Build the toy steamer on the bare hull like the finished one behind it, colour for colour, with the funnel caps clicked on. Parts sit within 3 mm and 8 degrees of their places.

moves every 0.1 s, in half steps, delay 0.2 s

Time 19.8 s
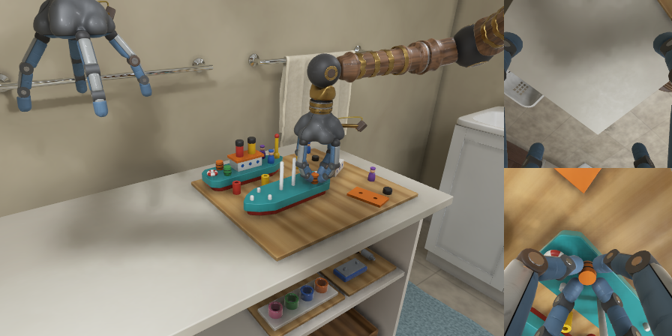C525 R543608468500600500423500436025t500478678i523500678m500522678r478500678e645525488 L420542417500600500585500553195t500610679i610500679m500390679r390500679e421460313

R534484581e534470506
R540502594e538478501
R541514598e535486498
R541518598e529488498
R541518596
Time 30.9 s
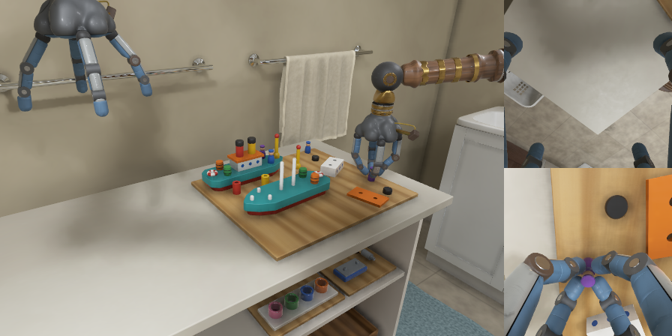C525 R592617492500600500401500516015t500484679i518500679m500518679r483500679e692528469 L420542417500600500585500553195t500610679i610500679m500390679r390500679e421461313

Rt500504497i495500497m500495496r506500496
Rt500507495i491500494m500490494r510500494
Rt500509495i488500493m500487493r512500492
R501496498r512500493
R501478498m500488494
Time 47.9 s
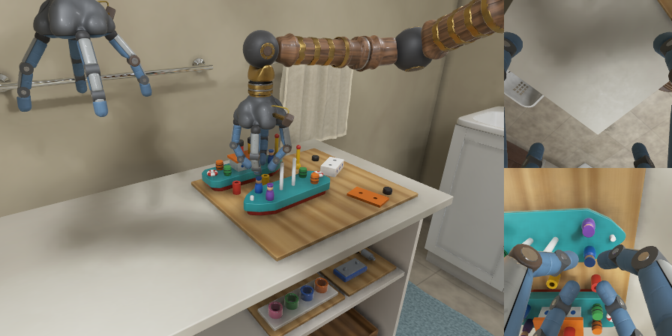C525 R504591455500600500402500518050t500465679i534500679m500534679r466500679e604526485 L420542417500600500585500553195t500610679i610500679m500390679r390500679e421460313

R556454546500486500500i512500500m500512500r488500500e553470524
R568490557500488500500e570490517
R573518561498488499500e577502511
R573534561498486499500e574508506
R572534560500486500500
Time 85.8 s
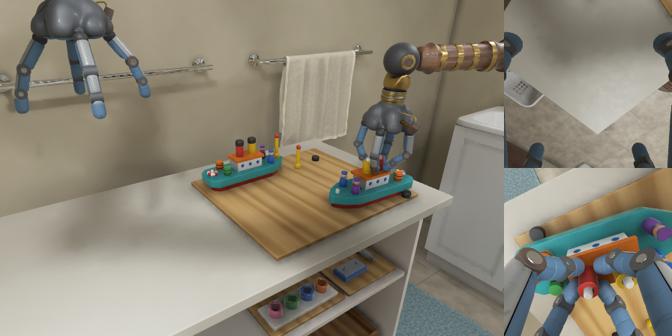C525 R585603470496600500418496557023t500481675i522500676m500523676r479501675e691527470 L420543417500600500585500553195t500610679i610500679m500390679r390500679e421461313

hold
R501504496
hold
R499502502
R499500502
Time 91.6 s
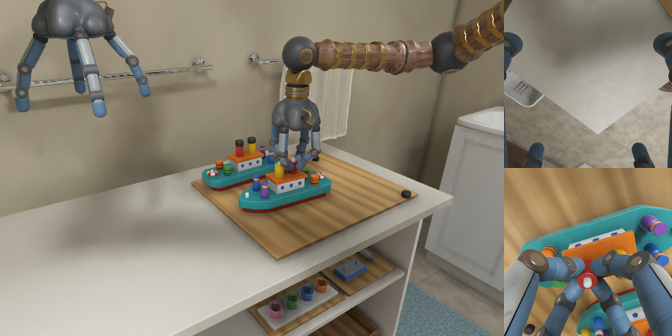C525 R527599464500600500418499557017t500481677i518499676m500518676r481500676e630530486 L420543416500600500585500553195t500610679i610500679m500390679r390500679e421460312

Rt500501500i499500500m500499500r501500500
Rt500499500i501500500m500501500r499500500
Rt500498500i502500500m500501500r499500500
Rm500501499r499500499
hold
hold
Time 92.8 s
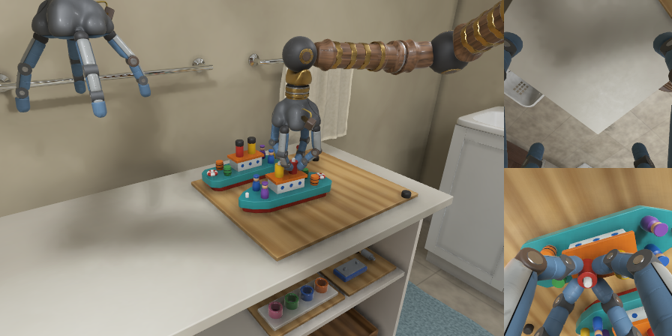C525 R527599464500600500414500552027t500475677i523500676m500522676r477500676e629529487 L420543416500600500585500553195t500610679i610500679m500390679r390500679e421460312

R504496500500474500500t500497501i505500502e497480509
R503496499500474500500m500503501r498500501
R503498499500484500500
hold
Rr499500500
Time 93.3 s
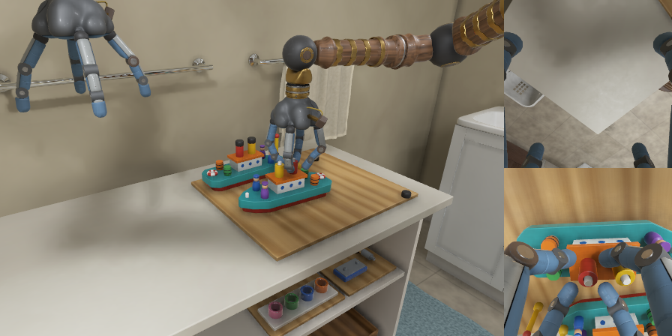C525 R527599464500600500404500529047t500466679i533500679m500533678r467500679e629525489 L420543416500600500585500553195t500610679i610500679m500390679r390500679e421460312

hold
R502494501
R502476501
R503456499
R503450497
R503454499
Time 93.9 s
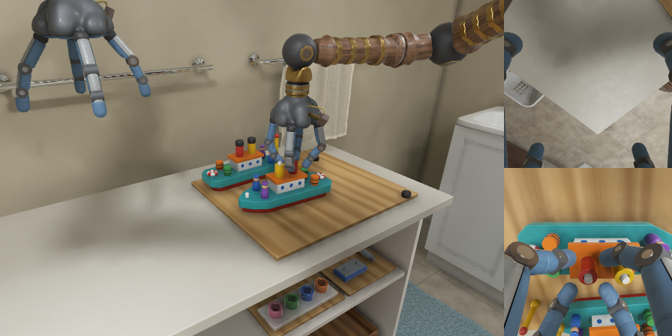C525 R527595465500600500404500529047t500466679i533500679m500533678r466500679e629523490 L420543416500600500585500553195t500610679i610500679m500390679r390500679e421460312

R502472501
hold
R503498499
hold
R507500498t500503500i497500500m500498500r502500500
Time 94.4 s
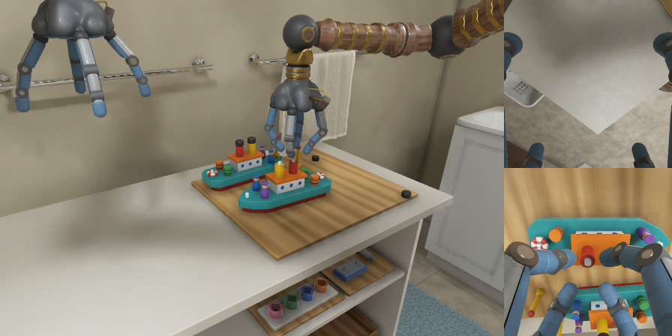C525 R527587465500600500404500529047t500466679i533500679m500533678r466500679e628521490 L420543416500600500585500553195t500610679i610500679m500390679r390500679e421460312

R523500500t500505500i495500500m500493500r505500500e518496502
R545502500t500505500m500496500e540498502
R570510500t500505500i495500500m500496500r505500500e565506496
R589522501t500505500i495500500m500496500r505500500e587514489
R598530500t500501500i499500500m500498500r502500500e597514485
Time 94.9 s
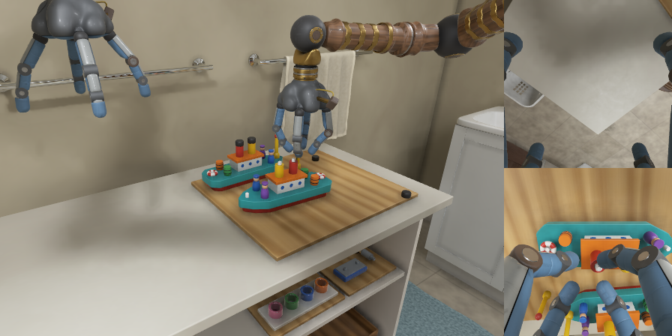C525 R536589465500600501404499529037t500472679i528500679m500529679r471500679e637521490 L420543416500600500585500553195t500610679i610500679m500390679r390500679e421460312

R600532501t500506497i490500496m500490496r510500496e599512479
R600530501t500501500i498500500m500498500r502500500e599508475
R598530500t500505498i493500497m500494497r507500497e598504472
R598532500t500510495i486500492m500487493r514500493e597502468
R599532502t500499501i502500501m500502501r498500501e597496463
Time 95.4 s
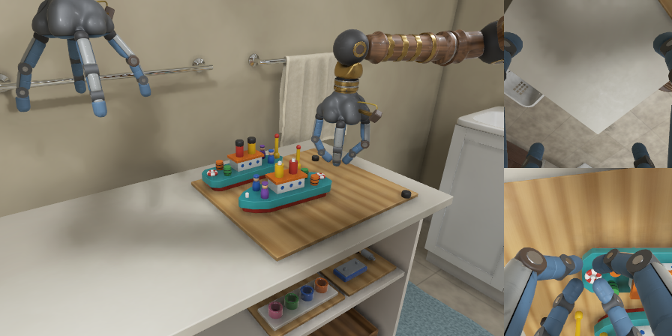C525 R562597465499600500404499529025t500477678i522500678m500522677r478500677e666524484 L420543416500600500585500553195t500610679i610500679m500390679r390500679e421460312

R600532501t500495503m500506504
R598530500
R597530502r496500502
R596532499
R596534501500500500500
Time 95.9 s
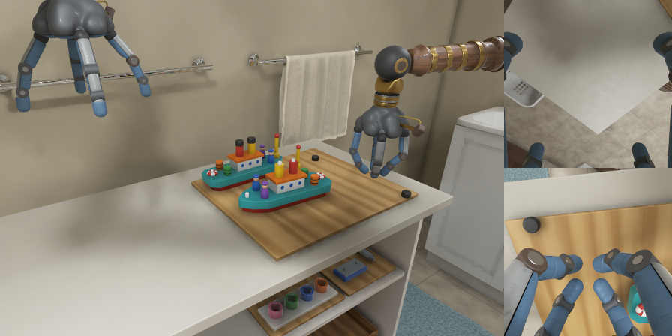C525 R589606466499600500404499529028t500476679i523500678m500524679r477500678e693522471 L420542416500600500585500553195t500610679i610500679m500390679r390500679e421460312

R589532501
R566530499
R541526498
R520516499
hold
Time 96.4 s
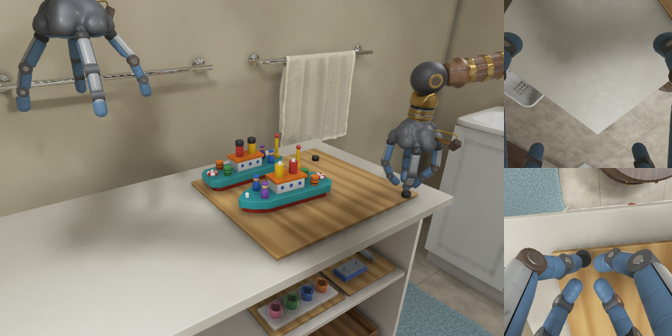C525 R609615466499600500404499529028t500476679i523500678m500524679r476500679e710519458 L420542416500600500585500553195t500610679i610500679m500390679r390500679e421460312

hold
hold
hold
hold
hold
R498498499
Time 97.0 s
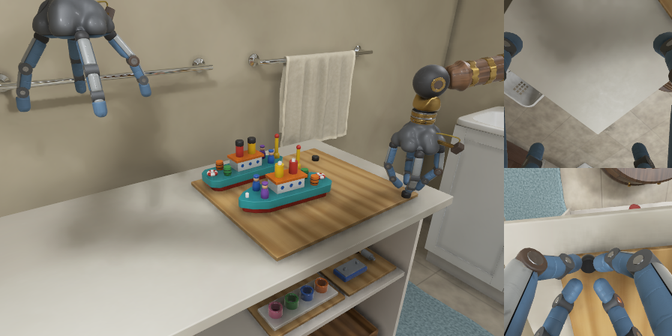C525 R609616466499600500404499529028t500476679i523500678m500524679r476500679e710519457 L420542416500600500585500553195t500610679i610500679m500390679r390500679e421460312

hold
hold
hold
R501514498
R501530498
R501530498
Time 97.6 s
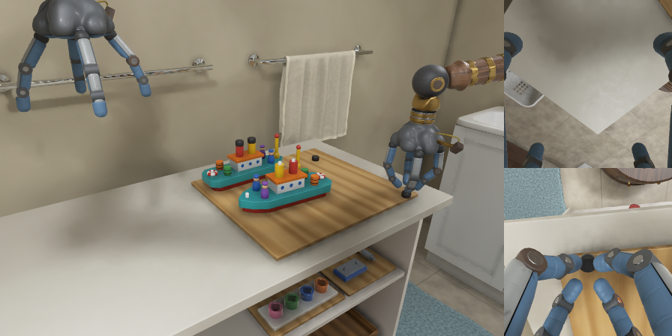C525 R609616466499600500404499529028t500476679i523500678m500524679r476500679e710519458 L420542416500600500585500553195t500610679i610500679m500390679r390500679e421460312

R503520499
R501510498
hold
hold
Rt500503500i498500500m500497500r502500500
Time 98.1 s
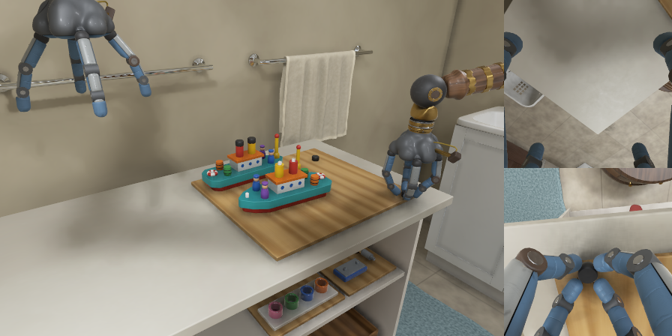C525 R609622466499600500404499529028t500476679i523500678m500524679r476500679e709522457 L420542416500600500585500553195t500610679i610500679m500390679r390500679e421460312

Rt500505500i496500500m500495500r504500500
Rt500505500r505500500
Rt500501500i495500500m500499500r505500500
Rt500505497i493500496m500492496r507500496
Rt500515491i479500487m500478487r520500487
Rt500524485i468500477m500466477r532500477
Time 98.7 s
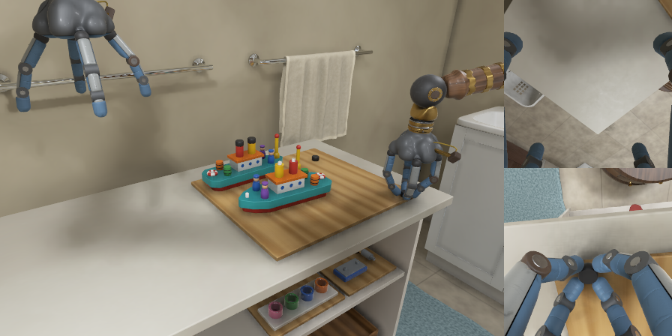C525 R609621466499600500404499529023t500479680i521500680m500522680r479500680e709522457 L420542416500600500585500553195t500610679i610500679m500390679r390500679e421460312

Rt500525484i466500476m500464475r534500476
R501496498m500465476
R499480497e496486511
R490462498
R459454496
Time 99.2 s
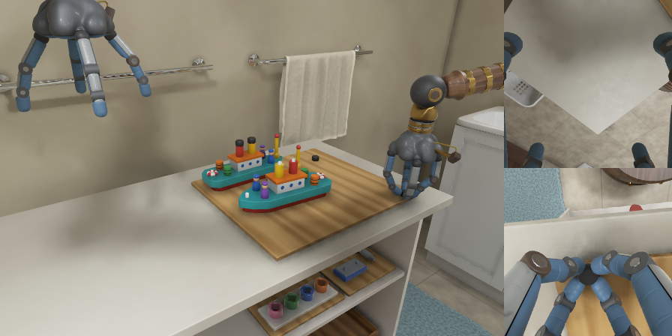C525 R609621466499600500404499529019t500481678i519500678m500520678r481500678e709521458 L420542416500600500585500553195t500610679i610500679m500390679r390500679e421460312

R424454493
R405458493
R400460493
R401460491
R402460489
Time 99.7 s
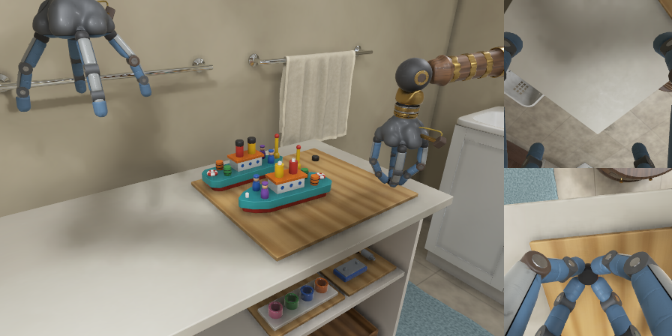C525 R592609465499600500404499529019t500481678i519500678m500520678r481500678e693524470 L420542416500600500585500553195t500610679i610500679m500390679r390500679e421460312

R402462489e393510552
R401462491e390502549
R400462493
R401460491
R403460492
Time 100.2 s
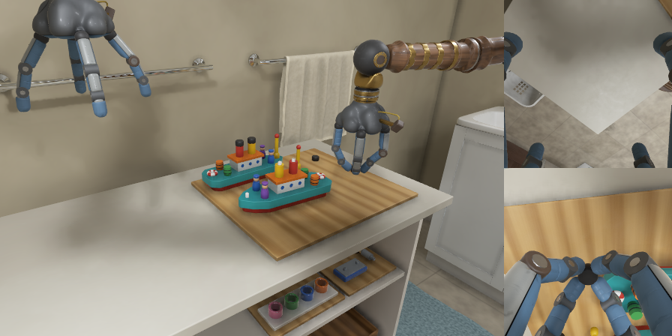C525 R564599463500600500404500529019t500481678i519500678m500520678r481500678e664526484 L420542416500600500585500553195t500610679i610500679m500390679r390500679e421460312

R403462492
R403462492e392484520
R403462492e394478516
R402464494e397480509
R409472492e403484503
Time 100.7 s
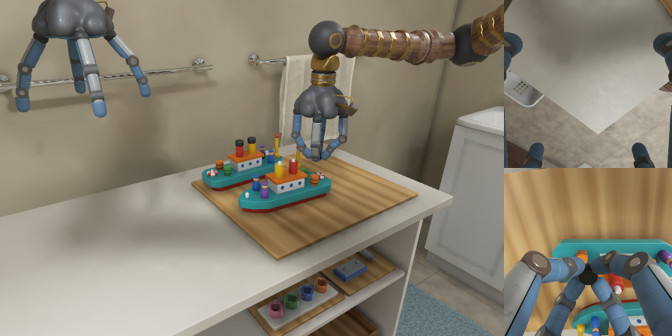C525 R537588461500600500404500529019t500481678i519500678m500520678r481500678e634523490 L420542416500600500585500553195t500610679i610500679m500390679r390500679e421460312

R434492495
R461512496
R485512499
hold
hold
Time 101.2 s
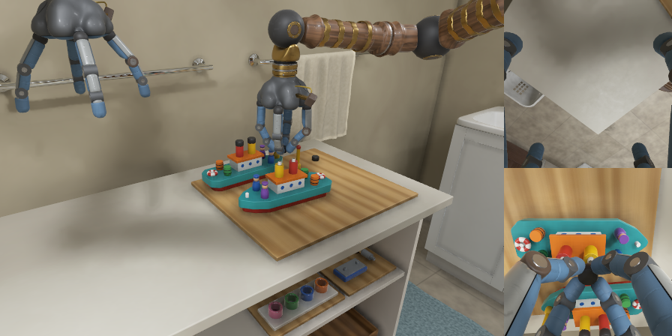C525 R518586459500600500404500529019t500481678i519500678m500520678r481500678e617522489 L420543416500600500585500553195t500610679i610500679m500390679r390500679e421460312

R503500499
hold
hold
R503514499
R503528499
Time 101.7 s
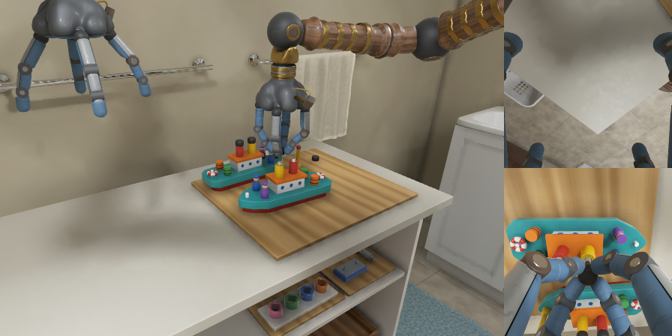C525 R517586459499600500404499529019t500481678i519500678m500520678r481500678e618522489 L420543416500600500585500553195t500610679i610500679m500390679r390500679e421460312

R504528500
R504520500
R503514499
R503512499
R503508499i467499477m501466476r533501477
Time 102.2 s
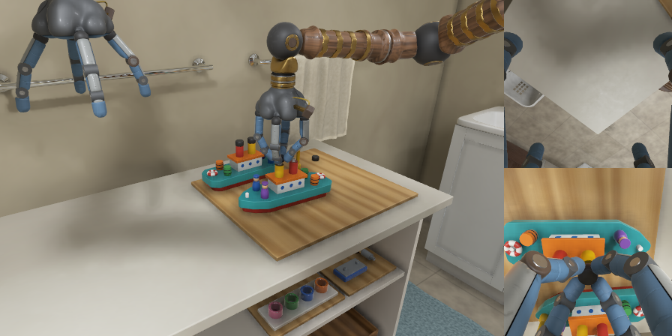C525 R518592459499600500404499529019t500481678i519500678m500520678r481500678e618525488 L420543416500600500585500553195t500610679i610500679m500390679r390500679e421460312

hold
hold
R503510499
R503516499
R503522499
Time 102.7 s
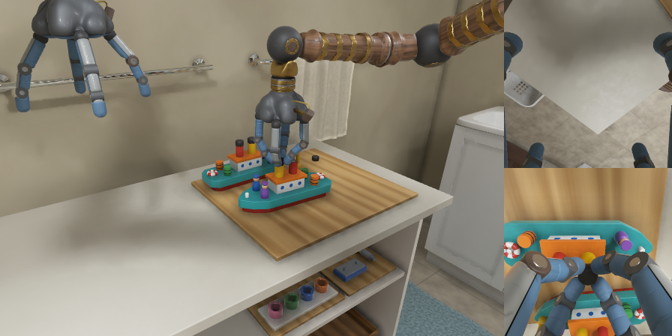C525 R517593459499600500404499529019t500481678i519499677m500519678r481500677e618526488 L420542416500600500585500553195t500610679i610500679m500390679r390500679e421460312

R503528499e497506497
R503528499
hold
hold
hold
